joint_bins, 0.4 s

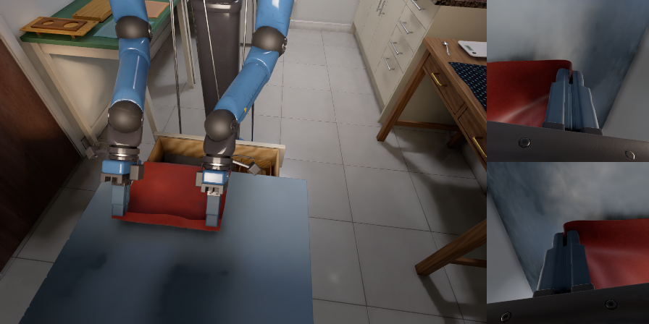R joints -15 4 81 -16 -42 -68, 607 -117 165, 72 0 -70, -70 -1 -72, 2. L joints -17 5 81 -18 -42 -65, 606 108 166, 72 0 -69, 69 0 72, 2. Torso joints 757. Base. Camera 892 199 727, -65 -5 -76, -11 99 3

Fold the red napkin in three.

128 129 127 128 128 128 8 128 129 127 128 128 128 8 128 128 128 128
